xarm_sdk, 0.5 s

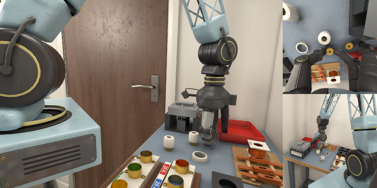R 546 -105 35, 1 1 -100, 93 36 2, 19, tips 0 -22 176, 30 96 176, 0 20 178, -30 94 176. Camera 88 -397 264, 53 83 -17, 84 -54 0
arm.set_servo_cartesian([546.4, -105.0, 34.9, 179.0, -0.4, 110.9])
arm.set_gripper_position(107)
arm.move_thumb(0.0, -22.4, 175.6)
arm.move_index(30.3, 95.8, 176.2)
arm.move_middle(0.0, 20.2, 177.7)
arm.move_ring(-30.3, 94.0, 176.0)

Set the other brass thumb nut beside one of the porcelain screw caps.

arm.set_servo_cartesian([546.6, -104.6, 23.3, 178.6, 0.0, 111.0])
arm.set_gripper_position(26)
arm.move_thumb(0.0, -8.6, 170.8)
arm.move_index(30.3, 95.7, 176.3)
arm.move_middle(0.0, -0.7, 169.8)
arm.move_ring(-30.3, 94.1, 176.0)
